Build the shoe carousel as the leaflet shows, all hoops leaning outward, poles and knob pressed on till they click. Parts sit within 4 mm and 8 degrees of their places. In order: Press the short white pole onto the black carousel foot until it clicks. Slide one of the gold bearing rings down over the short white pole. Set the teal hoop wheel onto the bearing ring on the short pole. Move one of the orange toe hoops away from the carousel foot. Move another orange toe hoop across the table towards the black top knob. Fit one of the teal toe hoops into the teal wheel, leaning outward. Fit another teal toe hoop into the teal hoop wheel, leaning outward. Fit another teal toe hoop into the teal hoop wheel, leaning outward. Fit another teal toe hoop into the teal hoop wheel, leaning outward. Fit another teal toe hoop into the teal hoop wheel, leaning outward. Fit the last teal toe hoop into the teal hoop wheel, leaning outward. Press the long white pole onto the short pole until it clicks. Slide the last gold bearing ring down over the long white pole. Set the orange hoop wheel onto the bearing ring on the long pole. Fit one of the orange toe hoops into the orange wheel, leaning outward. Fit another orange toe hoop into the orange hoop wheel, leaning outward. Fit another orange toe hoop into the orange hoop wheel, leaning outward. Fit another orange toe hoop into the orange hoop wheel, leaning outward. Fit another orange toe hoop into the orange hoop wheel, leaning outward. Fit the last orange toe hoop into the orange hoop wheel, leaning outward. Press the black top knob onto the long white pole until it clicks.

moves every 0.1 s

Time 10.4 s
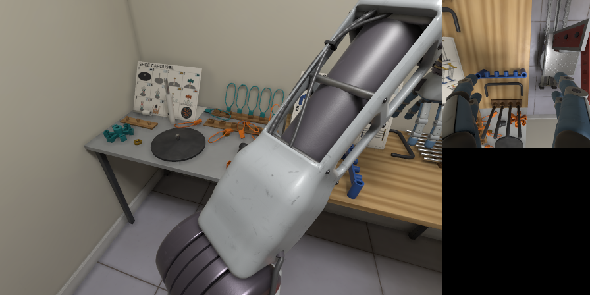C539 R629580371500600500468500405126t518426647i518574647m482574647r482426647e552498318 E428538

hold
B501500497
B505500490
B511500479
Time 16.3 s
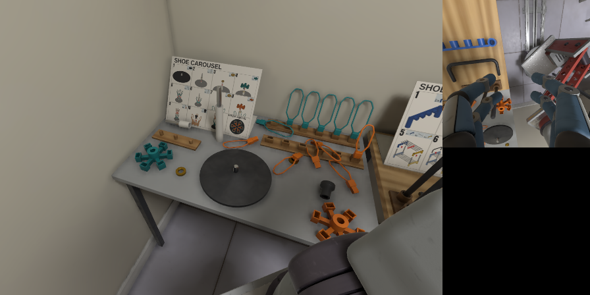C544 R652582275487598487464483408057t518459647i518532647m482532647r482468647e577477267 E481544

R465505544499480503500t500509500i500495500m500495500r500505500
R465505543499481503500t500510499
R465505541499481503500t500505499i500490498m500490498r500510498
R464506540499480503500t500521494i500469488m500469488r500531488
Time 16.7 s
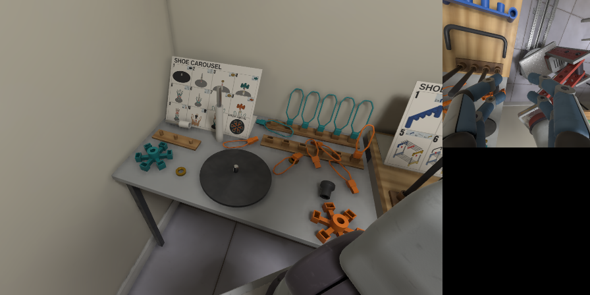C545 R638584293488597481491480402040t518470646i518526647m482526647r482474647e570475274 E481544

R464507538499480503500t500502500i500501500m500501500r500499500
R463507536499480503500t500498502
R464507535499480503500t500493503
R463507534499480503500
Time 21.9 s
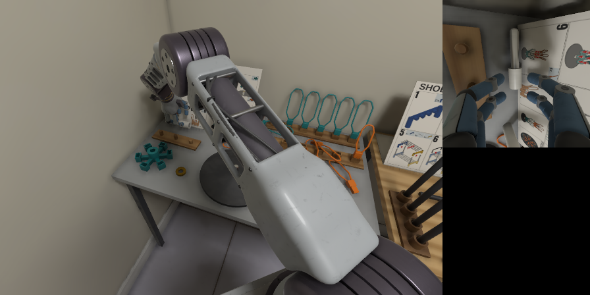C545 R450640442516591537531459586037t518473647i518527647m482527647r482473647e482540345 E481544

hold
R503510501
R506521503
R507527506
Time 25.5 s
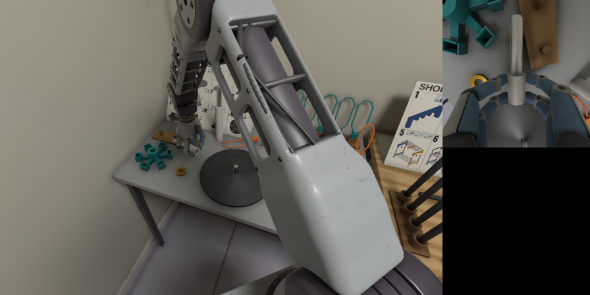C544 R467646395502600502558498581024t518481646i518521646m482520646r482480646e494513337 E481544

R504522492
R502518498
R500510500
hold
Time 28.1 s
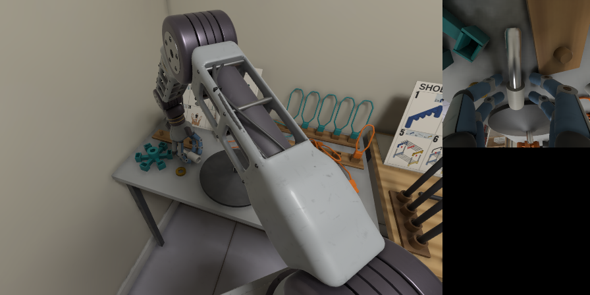C544 R465654396524595481562500578043t518470646i518530646m482530647r482470647e485533344 E481544

Ri500499500m500498500r500502500
Rt500504500i500496500m500495500r500505500
hold
Ri500496500m500495500r500505500
Rt500504500i500496500m500495500r500505500
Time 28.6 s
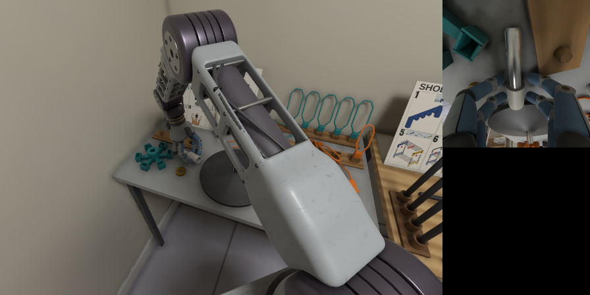C544 R465654396524595481562500578036t518474646i518527646m482525647r482475647e485533344 E481544

Ri500496500m500495500r500505500
Rt500504501i500496501m500495500r500505500
Rt500504501i500496501m500499500r500501500
Rt500504500i500496500m500500499r500500499
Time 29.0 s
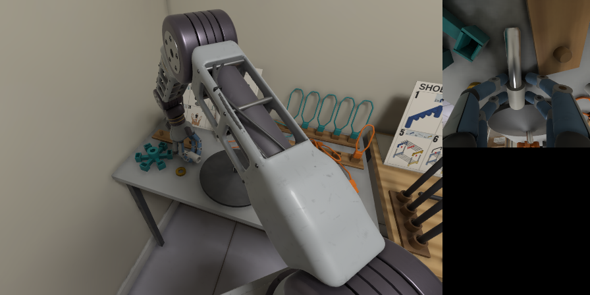C544 R465653396524595482562500578027t518480647i518523647m482522647r482478647e485533344 E481544

Rt500505500i500494500
Rt500505500i500494500
Rt500505500i500495500
Rt500505500i500495500m500501500r500499500
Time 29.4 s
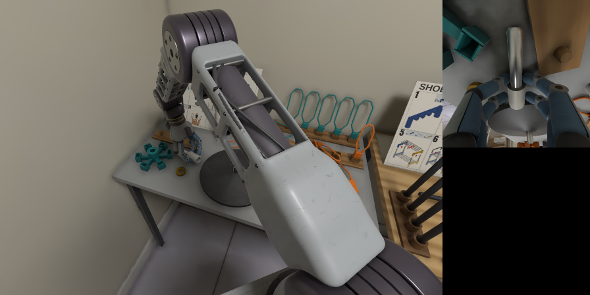C544 R465653396524595481562500578016t518485647i518517647m482523646r482477646e485533344 E481544

Rt500506500i500495500
Rt500501499i500499499
Rt500518491i500473487m500473490r500526490
Rt500534477i500452465m500451470r500548470
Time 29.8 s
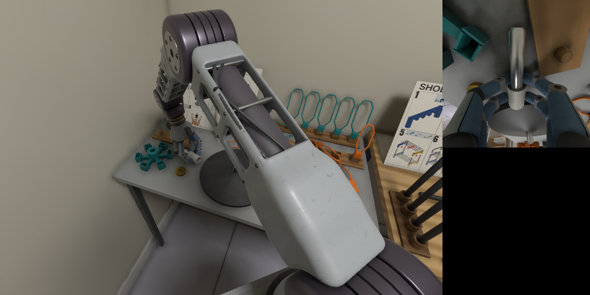C544 R465654396524595481562500578010t518488646i518514646m482520646r482480645e485533344 E481544

Rt500539471i500448456m500448460r500552461
Rt500533477i500455466m500454469r500546469
Rt500531480i500457469m500455471r500544472
hold
hold
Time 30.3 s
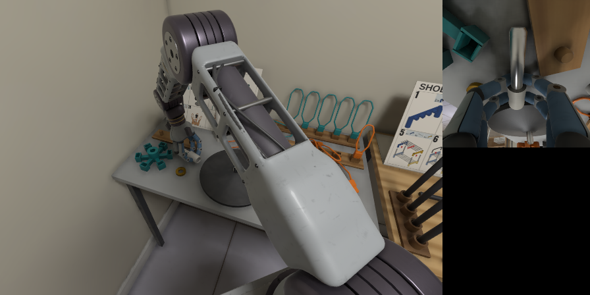C545 R465654396524595481562500578008t519489645i518514645m482520645r482481645e485533344 E481544

R501486500500499500500
R502473499502498500500
R506470497507494500500
R511479494512490501500t500532479i500454465m500453468r500546469
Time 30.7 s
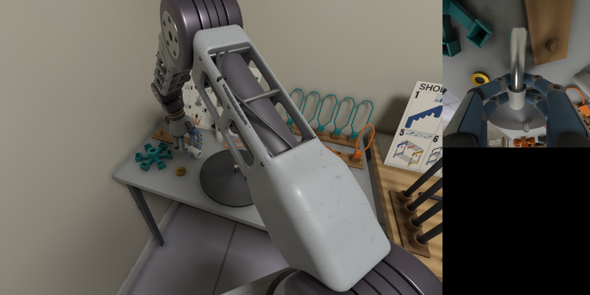C545 R467645395525596488558495582008t519489645i518514645m482520645r482481645e487525341 E481544

R515485491514487502500t500536474i500450458m500449461r500550462
R517487490515487503500t500539470i500447451m500445454r500554456
R517488490514487505500t500540468i500446448m500444451r500555453
R517487490513486507500
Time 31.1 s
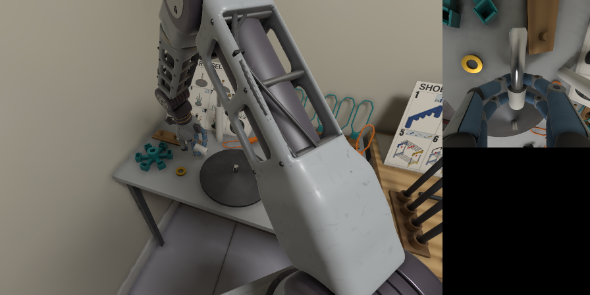C544 R473640392519597513542480588002t519492643i518510644m482520645r482481644e491509331 E481544

R518487490512487508500i500447449
R519486490512487510500t499529478i500459464m500447459r500551461
R519486490511488512500t499525483i500464472m500452467r500546469
R519487489510489514500m500453468r500546470
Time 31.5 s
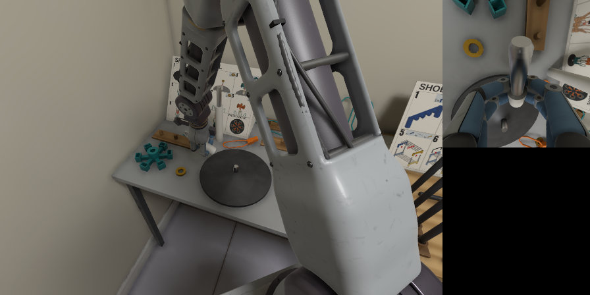C544 R480634389501595530530471591000t519496642i518505642m482520645r482481645e501496324 E481544

R519488489508490515500t500523485i500466475m500455471r500543473
R520488490507491516500t500527480i500462469m500450464r500548466
R521490490506493517500t500530477i500458463m500447458r500552460
R521492488505494519500t499533472i500455456m500444451r500555453
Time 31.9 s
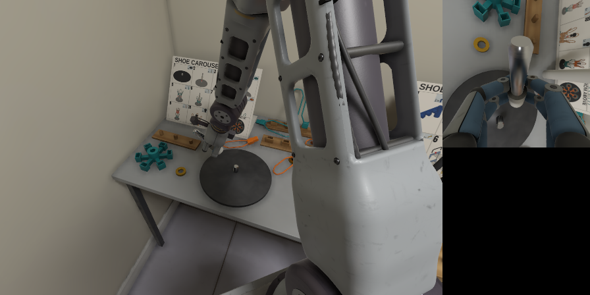C545 R488630385476589539526468591000t519496642i518505641m482520645r482481644e513489320 E481544

R521494488504495520500
R521496490503496520500
R520498491501497520500r500555454
R520500492500498520500
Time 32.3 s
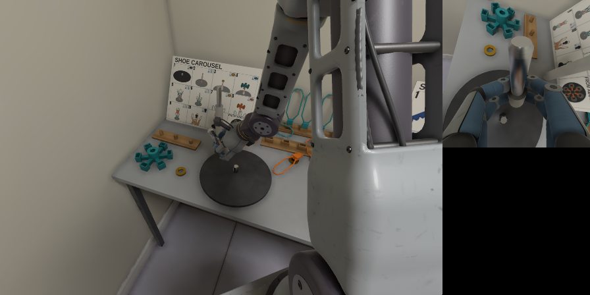C544 R495628380450577540530472591000t519496642i518505641m482520645r482481644e527489323 E481544

R519501492500498520500
R519502493500499521500
R518502493499499521500
R517503494499499520500
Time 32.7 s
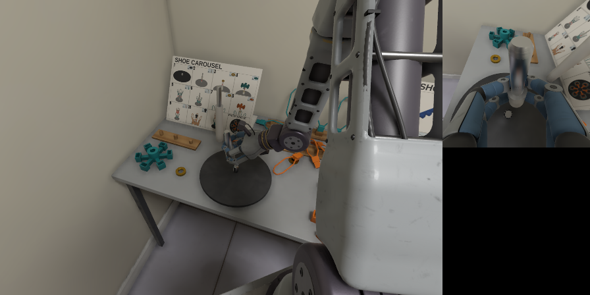C545 R502628377430560538535482592000t519496642i518505641m482520645r482481644e542497331 E481544

R516504494499499520500
R515505495499500520500
R514505495499499521500t500529478i500459464m500447459r500551462
R513506495499498520500t500525483i500464472m500452467r500546470
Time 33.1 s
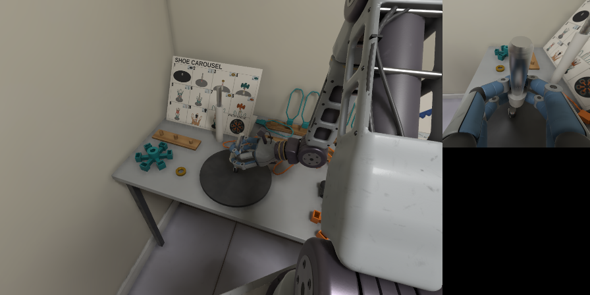C545 R508629375415538537538494592000t519496642i518505641m482520645r482481644e556509340 E481544

R512507497500498518500t500523485i500466476m500455471r500543474
R509506497500498515500i500466475r500543473
R505504498500499509500m500455470
hold
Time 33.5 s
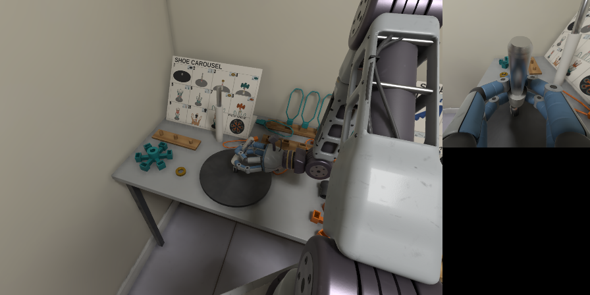C545 R511631373409522535536501593000t519496642i518505642m482520645r482481645e565522346 E481544

hold
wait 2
R500503498
R499504496501500500500
R499504497
